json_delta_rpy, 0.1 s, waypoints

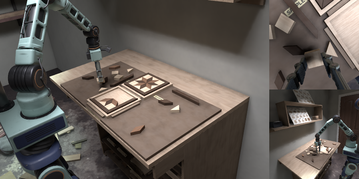R 458 247 87, 0 0 -100, -38 -92 0, 43. Base. Camera -132 -950 736, 49 71 -50, 78 -61 -10

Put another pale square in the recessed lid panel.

{"arm": {"position": {"x": -52.1, "y": -78.6, "z": -1.6}, "rotation": {"roll": -0.3, "pitch": 0.5, "yaw": 12.0}, "grip": 0.26}, "base": {"forward": -0.4, "left": -0.2, "turn_left": 0.0}}
